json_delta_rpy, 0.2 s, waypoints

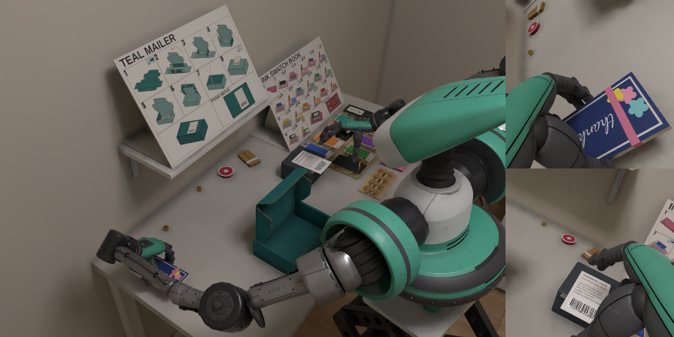R 457 -208 173, 14 41 -90, 91 31 28, 96, tips 15 -13 123, 24 104 125, 6 106 125, -10 40 66, -21 39 59. L 520 441 54, 1 0 -100, -28 96 0, 70, tips 15 -6 125, 24 -91 125, 6 -91 125, -10 -41 57, -22 -41 52. Base. Camera -281 774 1112, 58 -49 -64, -66 -76 -1

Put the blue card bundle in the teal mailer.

{"right": {"position": {"x": -0.7, "y": -0.2, "z": 0.4}, "rotation": {"roll": 0.0, "pitch": -0.1, "yaw": -0.1}, "thumb": {"thumb_x": -0.1, "thumb_y": -0.3, "thumb_z": 0.3}, "index": {"index_x": 0.1, "index_y": 1.8, "index_z": -0.3}, "middle": {"middle_x": 0.0, "middle_y": 0.1, "middle_z": 0.0}, "little": {"little_x": 0.3, "little_y": 0.0, "little_z": 0.1}}, "left": {"position": {"x": -10.0, "y": -46.7, "z": 19.6}, "rotation": {"roll": 0.0, "pitch": 0.0, "yaw": 8.0}, "grip": 0.58, "thumb": {"thumb_x": 2.9, "thumb_y": -31.0, "thumb_z": -4.0}, "index": {"index_x": -1.1, "index_y": 15.9, "index_z": 0.0}, "middle": {"middle_x": -0.2, "middle_y": 15.9, "middle_z": -2.0}, "ring": {"ring_x": -0.2, "ring_y": -0.1, "ring_z": 0.0}, "little": {"little_x": 0.2, "little_y": -0.7, "little_z": -0.8}}, "base": {"forward": 0.2, "left": 0.0, "turn_left": 0.0}}
